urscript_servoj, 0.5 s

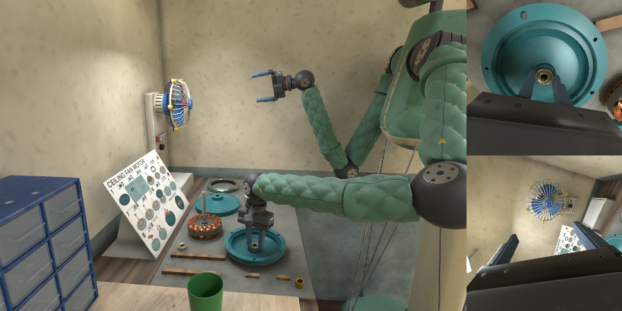R joints 19 -6 -27 134 -21 -75 78, 699 0 1347, 98 11 -16, -10 -42 -90, 110. L joints 17 63 -44 108 57 -77 -69, 589 454 859, 1 0 -100, 97 -26 1, 33. Torso joints 901. Base. Camera 402 1270 1403, 30 -92 -27, -95 -31 0
servoj([0.3266, -0.1092, -0.4722, 2.3400, -0.3627, -1.3160, 1.3668]) # right
rq_move(0) # right
servoj([0.3033, 1.0979, -0.7673, 1.8872, 0.9915, -1.3397, -1.1991]) # left
rq_move(177) # left
set_torso([0.901])
set_base([0.000, 0.000, 0.0000])

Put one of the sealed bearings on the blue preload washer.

servoj([0.3303, -0.1113, -0.4724, 2.3356, -0.3630, -1.3176, 1.3664]) # right
servoj([0.3029, 1.0922, -0.7710, 1.8758, 0.9926, -1.3377, -1.2044]) # left
rq_move(254) # left
set_torso([0.900])
set_base([0.000, 0.000, -0.0003])
